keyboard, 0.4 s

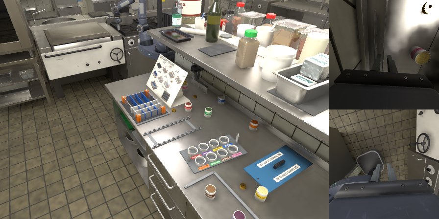R -534 756 2628, -1 100 0, -38 0 92, 18. L 278 925 1742, 0 100 0, -87 0 -50, 18. Base. Camera 1009, 0 59 81, 100 0 0

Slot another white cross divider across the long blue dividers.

L> d2 f32 s1
